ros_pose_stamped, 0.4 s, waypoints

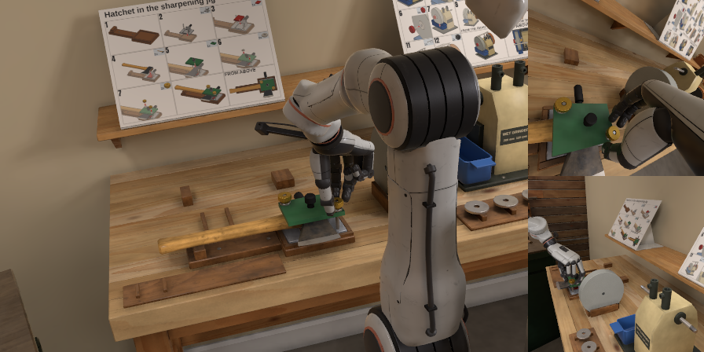R 168 -484 101, 0 1 -100, -35 -94 -1, 41, tips 22 35 177, 33 98 178, 9 98 178, -14 57 94, -30 55 84. Base. Camera 142 664 743, 13 -88 -45, -99 -10 -10
pose: {position: {x: 0.1679, y: -0.4835, z: 0.1013}, orientation: {x: -0.984, y: 0.178, z: 0.001, w: 0.003}}
gripper: {position: 0.0415}
thumb: {thumb_x: 0.0215, thumb_y: 0.0353, thumb_z: 0.1768}
index: {index_x: 0.0335, index_y: 0.0980, index_z: 0.1784}
middle: {middle_x: 0.0093, middle_y: 0.0981, middle_z: 0.1779}
ring: {ring_x: -0.0139, ring_y: 0.0572, ring_z: 0.0936}
little: {little_x: -0.0301, little_y: 0.0555, little_z: 0.0844}
base: {forward: 0.0000, left: 0.0000, turn_left: 0.000}

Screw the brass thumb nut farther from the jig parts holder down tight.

pose: {position: {x: 0.1672, y: -0.4831, z: 0.1014}, orientation: {x: -0.992, y: 0.126, z: 0.003, w: 0.006}}
gripper: {position: 0.0313}
thumb: {thumb_x: 0.0220, thumb_y: 0.0449, thumb_z: 0.1748}
index: {index_x: 0.0329, index_y: 0.0927, index_z: 0.1769}
middle: {middle_x: 0.0088, middle_y: 0.0938, middle_z: 0.1764}
ring: {ring_x: -0.0139, ring_y: 0.0572, ring_z: 0.0920}
little: {little_x: -0.0299, little_y: 0.0555, little_z: 0.0829}
base: {forward: 0.0001, left: -0.0001, turn_left: 0.000}
